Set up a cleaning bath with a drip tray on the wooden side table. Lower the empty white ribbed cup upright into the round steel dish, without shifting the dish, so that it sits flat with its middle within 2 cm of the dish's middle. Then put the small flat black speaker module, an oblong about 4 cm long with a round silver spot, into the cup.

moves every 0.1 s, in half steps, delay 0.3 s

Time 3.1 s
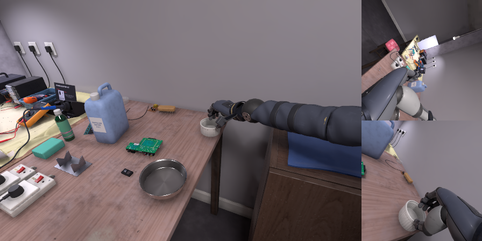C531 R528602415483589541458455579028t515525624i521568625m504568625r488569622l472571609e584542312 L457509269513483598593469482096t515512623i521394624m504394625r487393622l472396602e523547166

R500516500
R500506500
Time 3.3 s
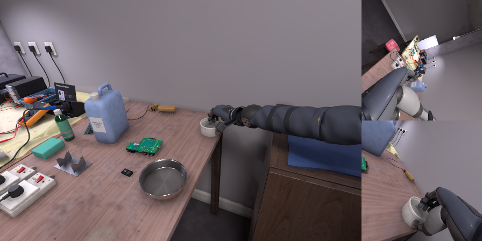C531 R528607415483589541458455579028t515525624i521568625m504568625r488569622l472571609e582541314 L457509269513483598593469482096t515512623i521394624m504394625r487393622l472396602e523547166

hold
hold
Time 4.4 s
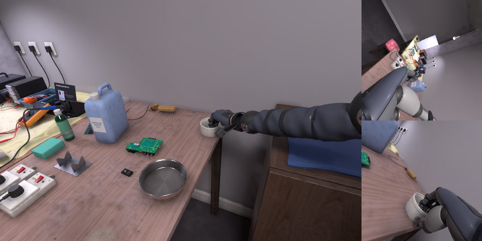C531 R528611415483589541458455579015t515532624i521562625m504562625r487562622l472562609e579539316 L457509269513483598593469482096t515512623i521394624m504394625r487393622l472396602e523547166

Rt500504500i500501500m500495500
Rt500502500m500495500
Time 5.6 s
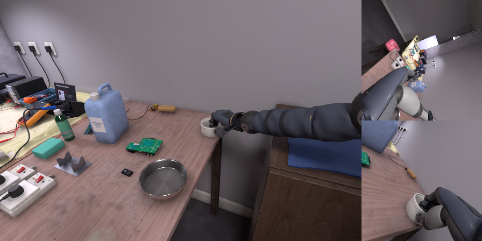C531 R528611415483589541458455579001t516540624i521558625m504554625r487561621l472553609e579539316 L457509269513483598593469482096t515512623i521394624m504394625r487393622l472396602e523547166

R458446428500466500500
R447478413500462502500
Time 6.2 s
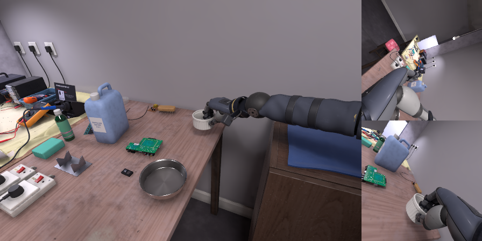C531 R519593401474589536441455567001t516540623i521558625m504554625r487561621l472553609e601543313 L457508269513483598593469482096t515512623i521394624m504394625r487393622l472396602e523546165

R448500415500462502500
R446498415500460502500
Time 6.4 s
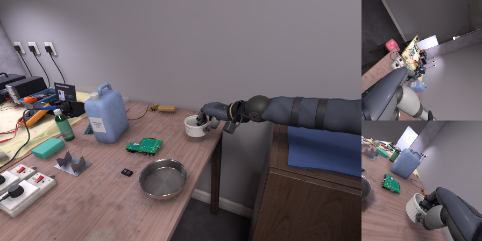C531 R513593391469590532431456558001t516540623i521558625m504554625r487561621l472553609e606542315 L457509269513483598593469482096t515512623i521394624m504394625r487393622l472396602e523546165

R445496413500462502500
R446498415500464502500t500516493i499489496
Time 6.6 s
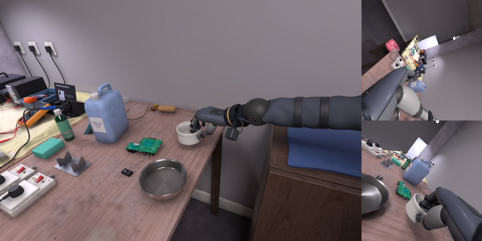C531 R507593381465590527424456547001t516540623i521558625m504554625r487561621l472553609e609540319 L457509269513483598593469482096t515512623i521394624m504394625r487393622l472396602e523546166

R452500425500470500500
R461504439500478500500
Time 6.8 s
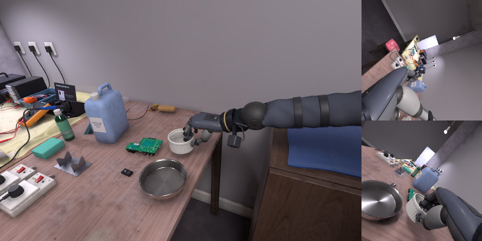C531 R501594371461590521418456536001t516540623i521558625m504554625r487561621l472553609e609536324 L457509269513483598593469482096t515512623i521394624m504394625r487393622l472396602e523547166

R471512458500486502500
R483516477500492502500
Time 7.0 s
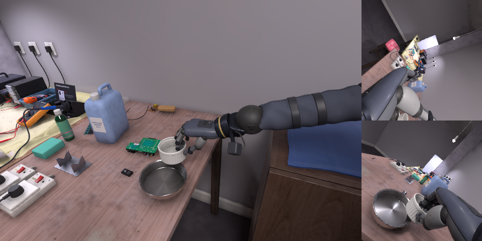C531 R494594361458590516414456524001t516540623i521558625m504554625r487561621l472553609e607533328 L457509269513483598593469482096t515512623i521394624m504394625r487393622l472396602e523547166

R492508490
hold
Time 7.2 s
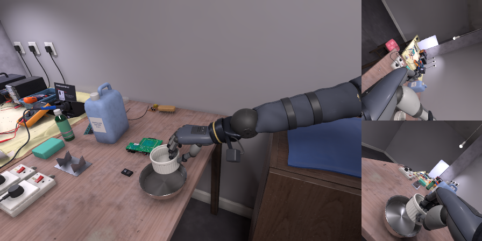C531 R490594354458590512412456517001t516540623i520558625m504554625r487561621l472553609e604532330 L457509269513483598593469482096t515512623i521394624m504394625r487393622l472396602e523547166

hold
Rt499516494
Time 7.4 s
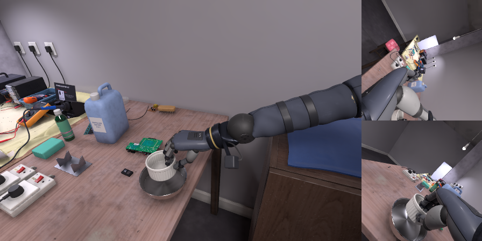C531 R488597351457590511411456514001t516540623i520558625m504554625r487561621l472553609e602532331 L457509269513483598593469482096t515512623i521394624m504394625r487393622l472396602e523547166

R500498500
R500502500
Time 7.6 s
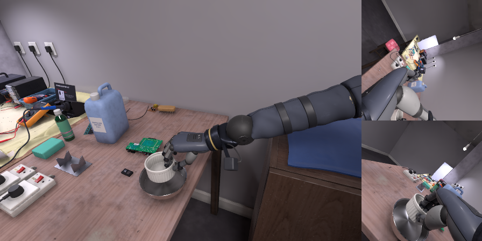C531 R488597351457590510411456514001t516540623i520558625m504554625r487561621l472553609e601532330 L457509269513483598593469482096t515512623i521394624m504394625r487393622l472396602e523547166

R502516500
R502528500
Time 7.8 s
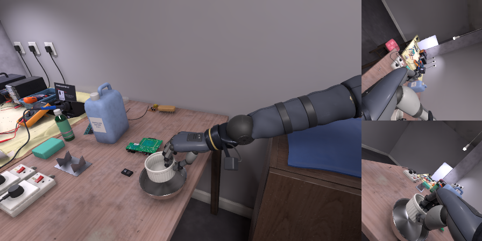C531 R488597351457590510411456514001t516540623i520558625m504554625r487561621l472553609e601532331 L457509269513483598593469482096t515512623i521394624m504394625r487393622l472396602e523547166

R502532499
R500528498
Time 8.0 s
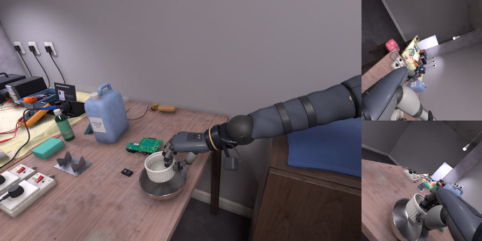C531 R488597351457590510411456514001t516540623i520558625m504554625r487561621l472553609e601532331 L457509269513483598593469482096t515512623i521394624m504394625r487393622l472396602e523547166

R500524498502500500500
R500518500
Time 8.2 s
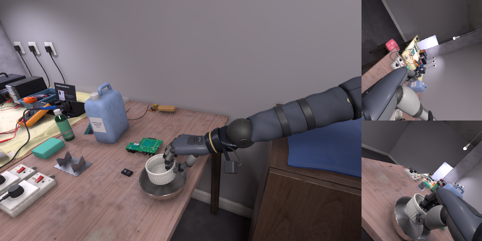C531 R488600351457590510411456514001t516540624i520558625m504554625r487561621l472553609e600532330 L457509269513483598593469482096t515512623i521394624m504394625r487393622l472396602e523547166

R502514499
R502510499
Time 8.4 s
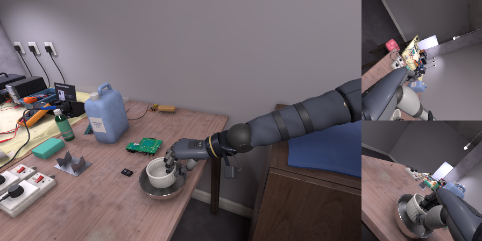C531 R488604351457590510411456514001t516540624i520558625m504554625r487561621l472553609e598533330 L457509269513483598593469482096t515512623i521394624m504394625r487393622l472396602e523547166

R500506500
hold
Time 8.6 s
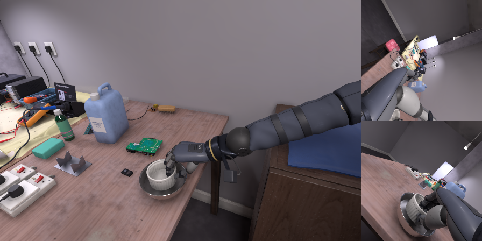C531 R488606351457589511412455514001t516540624i520558625m504554625r487561621l472553609e597533329 L457509269513483598593469482096t515512623i521394624m504394625r487393622l472396602e523547166

hold
Rt499515494
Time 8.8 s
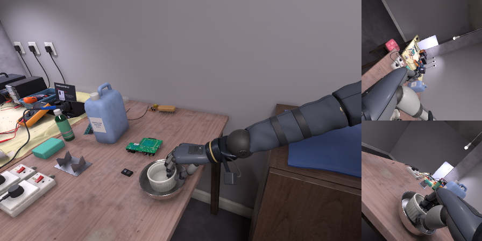C531 R488607351457589511412455514001t516540624i520558625m504554625r487561621l472553609e596533329 L457509269513483598593469482096t515512623i521394624m504394625r487393622l472396602e523547166

Rt499507498i500495499m500498499r500499500
Rt500499500i500501500m500501500r500501500
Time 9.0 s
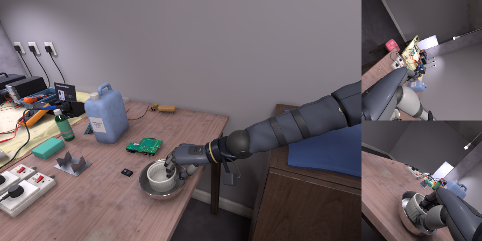C531 R488608351457589511412455514001t515540624i520558625m504554625r487561621l472553609e596533328 L457509269513483598593469482096t515512623i521394624m504394625r487393622l472396602e523547166

Rt500499500i500502500m500502500r500502500l500502500
Rt500498500i500503500m500503500r500503500l500504500
Rt500497500i500504500m500504500r500504500l500505500
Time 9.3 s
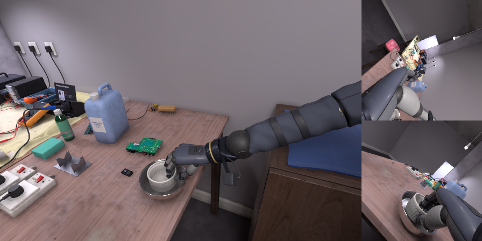C531 R488608351457589511412455514002t515539624i520558625m504554625r487561621l472553609e596533328 L457509269513483598593469482096t515512623i521394624m504394625r487393622l472396602e523547166

Rt500493500i500506500m500508500r500506500l500509500
Rt500493500i500503500r500502500
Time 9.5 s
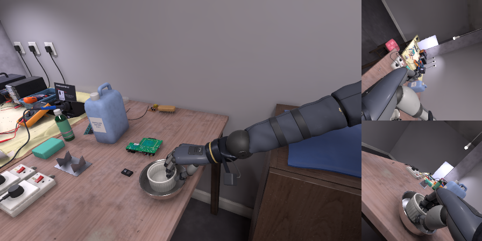C531 R488608351457589511412455514005t516537624i520559625m504556625r487562621l472554609e596533328 L457509269513483598593469482096t515512623i521394624m504394625r487393622l472396602e523547166

Rr500499500l500507500
Rl500504500
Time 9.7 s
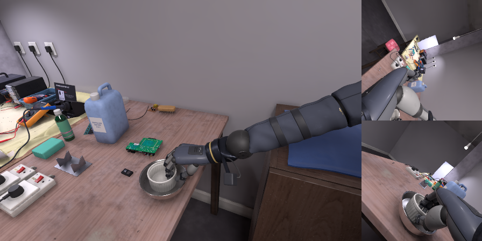C531 R488607351456589511412455514008t515536624i520561625m504558625r487564622l472557609e596533328 L457509269513483598593469482096t515512623i521394624m504394625r487393622l472396602e523546166

Ri501500500
R500488500
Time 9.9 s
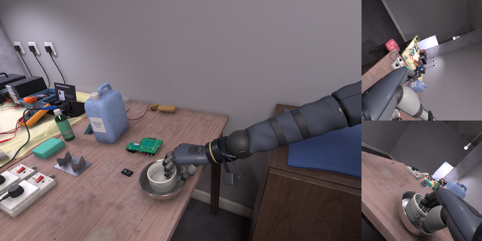C531 R488607351456589511412455514018t515531624i520565625m504563625r487567622l472563609e596533328 L457509269513483598593469482096t515512623i521394624m504394625r487393622l472396602e523547166

R500470500
R500456500
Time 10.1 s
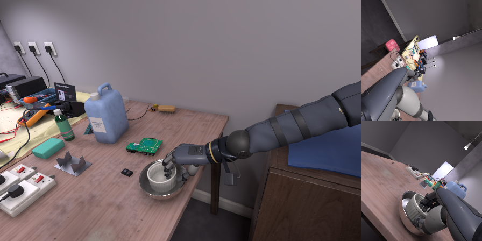C531 R488607351456589511412455514020t515529624i520564625m504564625r487565621l472566609e596533328 L457509269513483598593469482096t515512623i521394624m504394625r487393622l472396602e523547166

R502452500
R502458500
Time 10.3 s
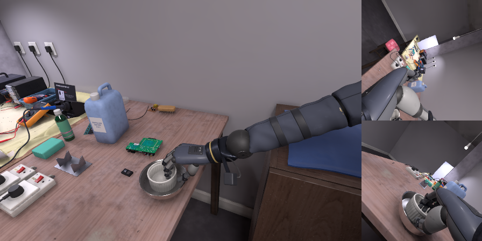C531 R488607351457589511412455514020t515529624i521564625m504564625r487565621l472567609e596533329 L457509269513483598593469482096t515512623i521394624m504394625r487393622l472396602e523547166

R500468500
R500480500
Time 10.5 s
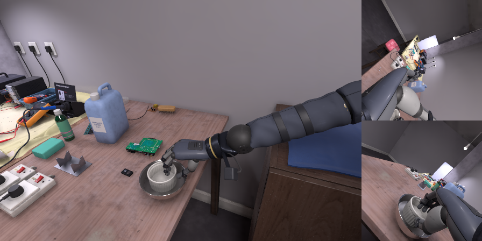C531 R488602351456589511412455514020t515529624i521565625m504564625r487565621l472567609e599533329 L457509269513483598593469482096t515512623i521394624m504394625r487393622l472396602e523547166

hold
hold
